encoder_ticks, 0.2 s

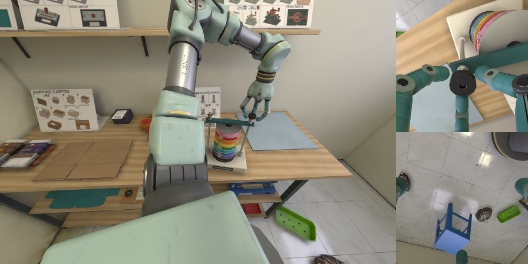R joints -47 85 77 115 -156 165 62, 281 -518 320, 1 0 -100, 42 91 0, 140, tips 0 -79 146, 67 39 146, -68 39 147. L joints -18 130 3 98 -76 82 153, 411 476 325, 0 0 -100, -98 21 0, 38, tips 0 27 147, 23 -13 147, -23 -13 147. Torso joints 402. Base. Head 74 41. Camera 47 81 645, 21 73 -66, 96 -28 0
1518,3015,2922,3353,278,3927,2753,140,0,-79,146,67,39,146,-68,39,147,1845,3531,2083,3167,1185,2982,3792,38,0,27,147,23,-13,147,-23,-13,147,402,0,0,2048,2886,2514

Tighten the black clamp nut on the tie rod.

1518,3015,2922,3353,278,3927,2753,140,0,-79,147,67,39,146,-68,39,147,1847,3538,2072,3168,1197,2972,3910,38,0,27,147,23,-13,147,-23,-13,147,402,0,0,2048,2884,2513
